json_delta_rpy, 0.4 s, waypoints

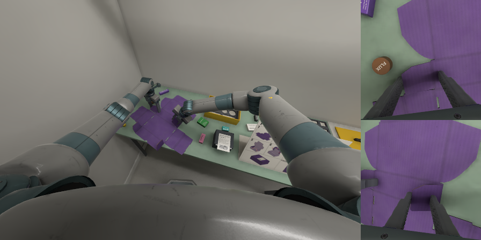R 609 61 39, 23 34 -91, -52 -75 -41, 42. L 733 242 15, -3 -4 -100, -56 -83 5, 80. Base. Head 3 57. Camera 127 3 807, 54 3 -84, 5 -100 0

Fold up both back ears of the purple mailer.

{"right": {"position": {"x": 3.1, "y": 4.9, "z": -13.2}, "rotation": {"roll": 0.3, "pitch": -0.5, "yaw": -0.2}, "grip": 0.32}, "left": {"position": {"x": -7.1, "y": -11.0, "z": 14.5}, "rotation": {"roll": -7.1, "pitch": 4.7, "yaw": -0.3}, "grip": 0.47}, "base": {"forward": -0.1, "left": -0.1, "turn_left": 0.0}}
